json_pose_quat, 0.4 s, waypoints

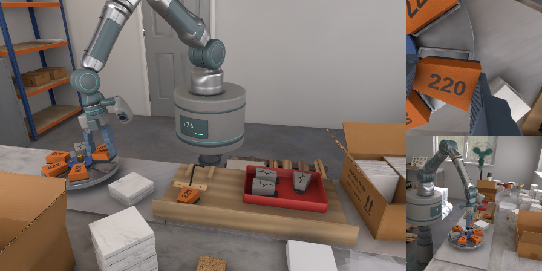R 572 -77 897, -6 19 -98, -31 93 20, 66. Base. Camera 1157 610 1353, -79 -44 -42, -49 87 -1
{"arm": {"position": [0.572, -0.077, 0.897], "rotation": [0.015, 0.160, -0.982, -0.099], "gripper": 0.066}, "base": [0.000, 0.000, 0.000]}

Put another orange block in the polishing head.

{"arm": {"position": [0.573, -0.076, 0.884], "rotation": [0.013, 0.156, -0.983, -0.095], "gripper": 0.056}}
